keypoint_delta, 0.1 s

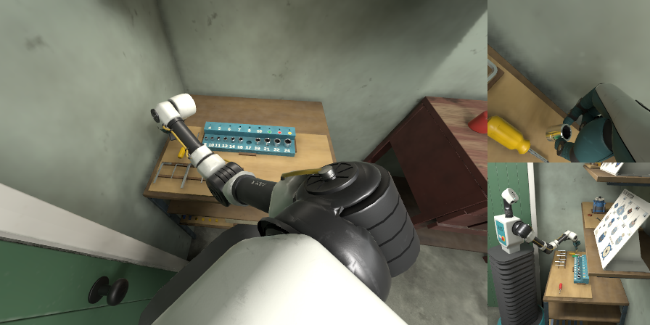R -301 575 546, 5 96 28, -99 0 15, 10, tips 16 28 124, 16 63 126, 6 43 68, -10 40 60, -21 40 55. Base. Head -43 55. Camera 658, 0 82 57, 100 0 0

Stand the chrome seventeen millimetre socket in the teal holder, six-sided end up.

R544484493505497507525498509t501511497i501490497m500500497r500501497l500500499 B500500500 E500499
